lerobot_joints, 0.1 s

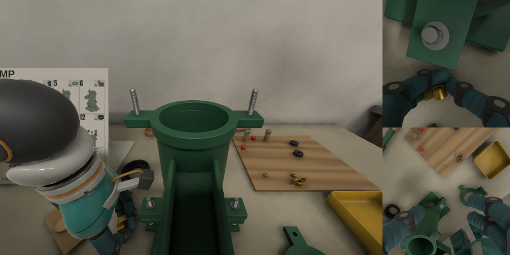R joints 106 68 -69 102 -69 101 10, 433 -197 385, 1 1 -100, -64 -77 -1, 50, tips 0 -34 145, 12 33 146, -12 33 146. L joints 64 53 -82 124 -123 71 -79, 323 121 21, 7 -10 -99, -97 -22 -4, 2, tips 0 6 144, 12 -5 144, -12 -23 146. Torso joints 481. Base. Head 0 30. Camera 199 0 310, 87 0 -50, 0 -100 0
{"right_j1.pos": 106.1, "right_j2.pos": 68.0, "right_j3.pos": -68.7, "right_j4.pos": 101.7, "right_j5.pos": -69.4, "right_j6.pos": 100.5, "right_j7.pos": 10.0, "right_grip.pos": 40, "right_thumb_x.pos": 0.0, "right_thumb_y.pos": -34.2, "right_thumb_z.pos": 145.2, "right_index_x.pos": 11.5, "right_index_y.pos": 32.8, "right_index_z.pos": 146.2, "right_middle_x.pos": -11.5, "right_middle_y.pos": 32.8, "right_middle_z.pos": 146.3, "left_j1.pos": 64.2, "left_j2.pos": 52.8, "left_j3.pos": -82.2, "left_j4.pos": 123.6, "left_j5.pos": -122.9, "left_j6.pos": 71.3, "left_j7.pos": -79.0, "left_grip.pos": 2, "left_thumb_x.pos": 0.0, "left_thumb_y.pos": 5.8, "left_thumb_z.pos": 144.1, "left_index_x.pos": 11.5, "left_index_y.pos": -4.7, "left_index_z.pos": 144.4, "left_middle_x.pos": -11.5, "left_middle_y.pos": -23.0, "left_middle_z.pos": 145.9, "t1.pos": 480.7, "forward.pos": 0.0, "left.pos": 0.0, "turn_left.pos": 0.0, "pan.pos": -0.1, "tilt.pos": 30.1}

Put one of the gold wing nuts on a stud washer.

{"right_j1.pos": 106.1, "right_j2.pos": 68.0, "right_j3.pos": -68.7, "right_j4.pos": 101.7, "right_j5.pos": -69.4, "right_j6.pos": 100.5, "right_j7.pos": 10.0, "right_grip.pos": 39, "right_thumb_x.pos": 0.0, "right_thumb_y.pos": -34.2, "right_thumb_z.pos": 145.3, "right_index_x.pos": 11.5, "right_index_y.pos": 32.9, "right_index_z.pos": 146.2, "right_middle_x.pos": -11.5, "right_middle_y.pos": 32.6, "right_middle_z.pos": 146.3, "left_j1.pos": 64.3, "left_j2.pos": 52.9, "left_j3.pos": -82.1, "left_j4.pos": 123.7, "left_j5.pos": -122.8, "left_j6.pos": 71.4, "left_j7.pos": -78.9, "left_grip.pos": 0, "left_thumb_x.pos": 0.0, "left_thumb_y.pos": -1.0, "left_thumb_z.pos": 140.7, "left_index_x.pos": 11.5, "left_index_y.pos": -6.7, "left_index_z.pos": 145.4, "left_middle_x.pos": -11.5, "left_middle_y.pos": -14.8, "left_middle_z.pos": 143.3, "t1.pos": 480.7, "forward.pos": 0.0, "left.pos": 0.0, "turn_left.pos": 0.0, "pan.pos": -0.1, "tilt.pos": 30.1}
